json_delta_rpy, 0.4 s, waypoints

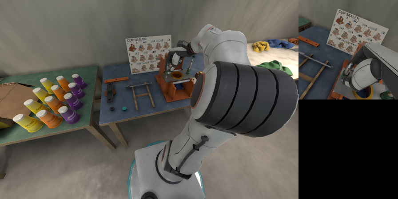R 562 -143 187, 2 31 -95, 100 -1 2, 8, tips 21 46 177, 22 86 178, 10 64 89, -14 60 80, -31 59 72. Base. Head -15 50. Camera 15 136 587, 62 -17 -77, -26 -97 0

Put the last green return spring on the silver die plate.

{"arm": {"position": {"x": 0.1, "y": 0.1, "z": -14.9}, "rotation": {"roll": -0.2, "pitch": -0.1, "yaw": -0.1}, "grip": 0.00, "thumb": {"thumb_x": 0.7, "thumb_y": 9.5, "thumb_z": -3.2}, "index": {"index_x": 1.1, "index_y": -8.1, "index_z": -2.1}, "middle": {"middle_x": -0.1, "middle_y": -0.7, "middle_z": 0.3}, "ring": {"ring_x": -0.3, "ring_y": 0.4, "ring_z": -0.5}, "little": {"little_x": 0.8, "little_y": -0.4, "little_z": 0.3}}, "base": {"forward": 0.1, "left": 0.2, "turn_left": 0.0}, "head": {"pan": 0.1, "tilt": -0.1}}
